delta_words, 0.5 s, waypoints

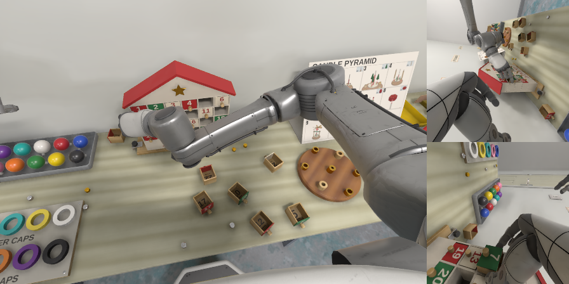R -219 474 434, -13 59 80, -99 0 -16, 28, tips 14 20 134, 16 80 136, 7 49 67, -11 47 60. L -476 319 328, -2 72 69, -100 3 -6, 34, tips 13 -16 134, 16 -85 136, 7 -47 80, -11 -43 71. Base. Camera 659, 0 80 60, 100 0 0

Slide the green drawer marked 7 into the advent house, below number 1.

R near 4 open 8t499493500i500505500m500499511r500497510 L right 0 open 1t500500500m500500500r500499500 B500501500
